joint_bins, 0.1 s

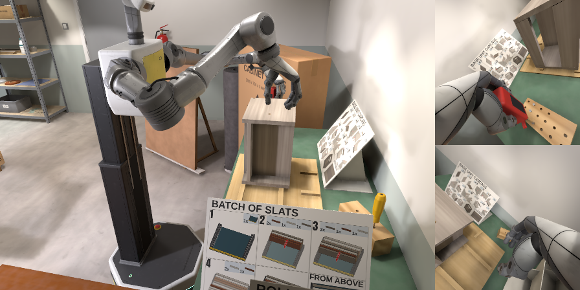R joints 68 65 -36 109 79 -96 44, 651 -287 1186, -18 0 -98, 97 17 -18, 43, tips 14 21 134, 25 80 135, 7 81 136, -11 81 131. L joints 24 70 -17 110 78 -64 -3, 612 418 969, 0 0 -100, -82 57 0, 35, tips 14 -24 134, 29 -74 135, 8 -77 135, -11 -66 130. Torso joints 862. Base. Camera 668 -1229 1509, -20 87 -45, 98 21 -3

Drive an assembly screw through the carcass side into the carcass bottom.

128 128 128 128 128 128 128 107 128 128 128 128 128 128 128 128 128 128 128 128 129 127 127 127 128 128 128 49 129 128 128 128 128 128 128 128 128 128 133 127 128 128 128 128
